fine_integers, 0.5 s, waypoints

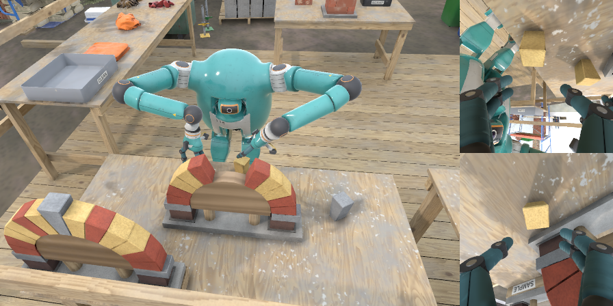R 473 -108 926, 18 -9 -98, 52 86 2, 75, tips 0 -47 145, 12 45 147, -12 45 146. L 356 99 935, -28 -57 -77, 90 -43 -1, 76, tips 0 48 145, 12 -46 146, -12 -46 146. Base. Camera 1307 199 1795, -72 -13 -68, -14 99 -4
47254,-10849,92586,7925,28315,-491,7511,0,-4676,14519,1152,4547,14665,-1152,4543,14649,35633,9936,93466,22551,14190,-8114,7642,0,4763,14502,1151,-4591,14632,-1152,-4587,14650,0,0,0

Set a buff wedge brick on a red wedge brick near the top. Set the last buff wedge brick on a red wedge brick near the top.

46659,-10251,87799,6571,28333,-736,7606,0,-4702,14519,1151,4582,14665,-1152,4577,14649,33458,8157,88075,22323,14263,-8037,7743,0,4788,14503,1152,-4624,14632,-1151,-4620,14650,11,-3,-1
